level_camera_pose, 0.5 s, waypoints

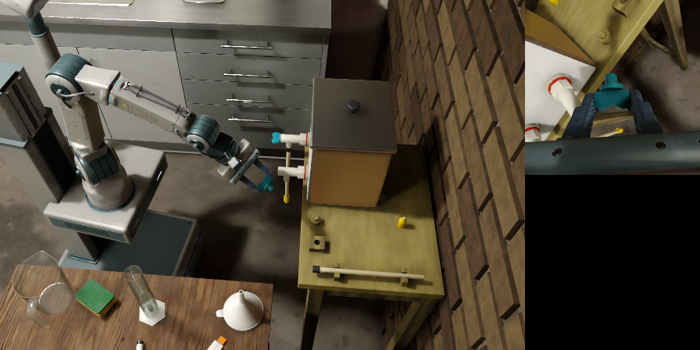R -14 1057 783, 66 74 -14, -65 46 -61, 40. Base. Camera 2021, -1 80 61, 100 2 0
R496764446566574486435546439040 B500500500

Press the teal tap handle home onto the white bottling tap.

R493769458562578490474508404030
